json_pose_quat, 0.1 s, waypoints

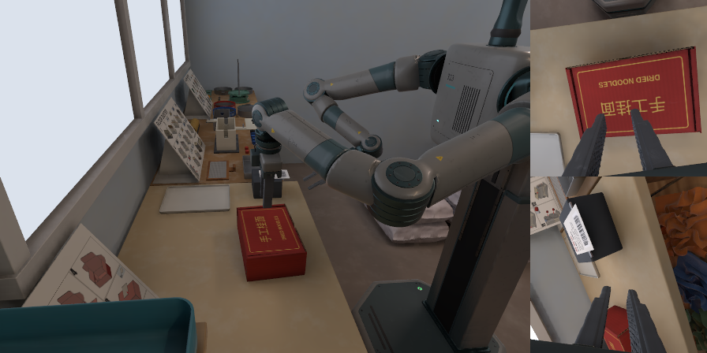R 493 -181 90, 86 4 -51, -47 47 -75, 24. L 674 67 176, 1 -17 -98, -8 98 -17, 36. Base. Camera 753 860 644, -8 -89 -45, -100 9 1
{"right": {"position": [0.493, -0.181, 0.090], "rotation": [0.433, -0.456, 0.740, -0.237], "gripper": 0.024}, "left": {"position": [0.674, 0.067, 0.176], "rotation": [0.001, -0.042, 0.995, -0.088], "gripper": 0.036}, "base": [0.000, 0.000, 0.000]}

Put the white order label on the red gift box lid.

{"right": {"position": [0.498, -0.218, 0.081], "rotation": [0.451, -0.495, 0.673, -0.315]}, "left": {"position": [0.673, 0.067, 0.177], "rotation": [0.000, -0.042, 0.996, -0.083]}}
